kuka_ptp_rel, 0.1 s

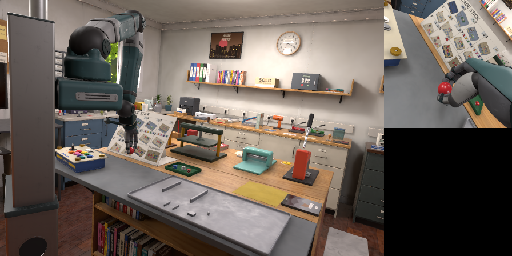R joints -45 59 134 -49 0, 320 282 125, 0 0 -100, 70 71 0, 26, tips 15 25 124, 24 65 125, 6 67 125. Torso joints 860. Base. Camera -138 -836 452, 58 80 -16, 82 -57 9

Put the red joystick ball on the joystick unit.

PTP_REL {A1 -3.18, A2 -0.30, A3 -1.58, A4 1.95, A5 -0.20}
GRIP(11.4)
